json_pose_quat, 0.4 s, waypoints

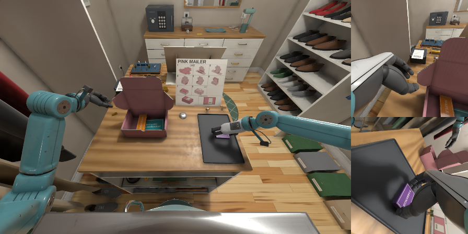R 457 -248 22, 32 -1 -95, 4 100 0, 66, tips 15 6 124, 21 86 125, 4 86 125. L 528 313 178, 38 -46 -81, -78 -62 -1, 26, tips 16 -27 125, 21 -68 126, 4 -67 125. Base. Head 0 50. Camera 127 0 554, 64 0 -77, 0 -100 0
{"right": {"position": [0.457, -0.248, 0.022], "rotation": [0.164, 0.020, 0.986, -0.002], "gripper": 0.066, "thumb": [0.015, 0.006, 0.124], "index": [0.021, 0.086, 0.125], "middle": [0.004, 0.086, 0.125]}, "left": {"position": [0.528, 0.313, 0.178], "rotation": [0.130, 0.855, -0.415, 0.283], "gripper": 0.026, "thumb": [0.016, -0.027, 0.125], "index": [0.021, -0.068, 0.126], "middle": [0.004, -0.067, 0.125]}, "base": [0.000, 0.000, 0.000], "head": [-0.001, 0.872]}

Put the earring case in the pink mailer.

{"right": {"position": [0.456, -0.247, 0.043], "gripper": 0.050, "thumb": [0.016, 0.023, 0.124], "index": [0.021, 0.075, 0.125], "middle": [0.004, 0.079, 0.125]}, "left": {"middle": [0.004, -0.068, 0.125]}, "head": [-0.003, 0.872]}
